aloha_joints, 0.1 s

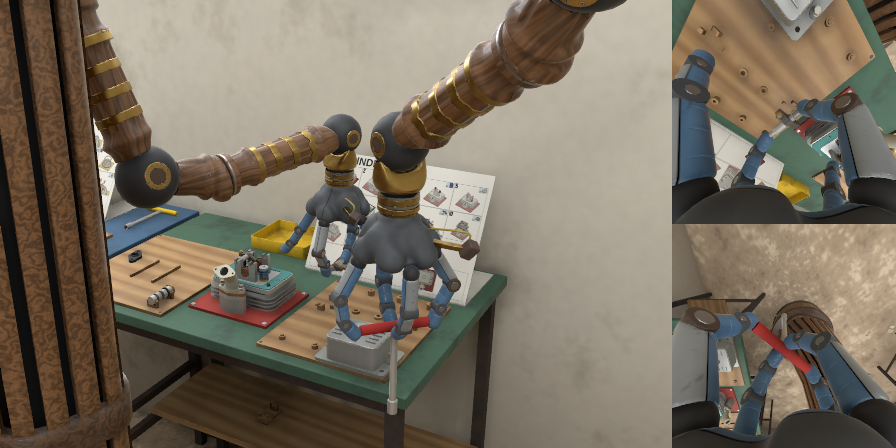R joints 74 91 -147 138 42 -56 -75, 314 -353 238, 0 0 -100, -91 42 0, 103, tips 0 -61 178, 14 -1 178, 0 61 178, -13 0 178. L joints -72 18 68 90 -18 -99 23, 573 78 118, -3 3 -100, -94 -34 1, 58, tips 0 39 179, 122 0 174, 0 -39 179, -126 0 173. Torso joints 662. Base. Camera -438 -1083 807, 61 70 -36, 75 -66 0
[-1.256, 0.312, 1.179, 1.577, -0.319, -1.720, 0.401, 0.30, 0.000, 0.039, 0.179, 0.122, 0.000, 0.174, 0.000, -0.039, 0.179, -0.126, 0.000, 0.173, 1.286, 1.580, -2.558, 2.413, 0.729, -0.975, -1.310, 0.53, 0.000, -0.061, 0.178, 0.014, -0.001, 0.178, 0.000, 0.061, 0.178, -0.013, 0.000, 0.178, 0.662, 0.000, 0.000, 0.000]

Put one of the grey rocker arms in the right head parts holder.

[-1.189, 0.412, 1.112, 1.435, -0.410, -1.639, 0.436, 0.22, 0.000, 0.034, 0.177, 0.122, 0.000, 0.174, 0.000, -0.031, 0.176, -0.132, 0.000, 0.168, 1.286, 1.581, -2.558, 2.415, 0.729, -0.975, -1.310, 0.45, 0.001, -0.031, 0.169, -0.021, -0.001, 0.151, 0.003, 0.020, 0.163, 0.019, 0.000, 0.155, 0.662, 0.000, 0.000, 0.000]
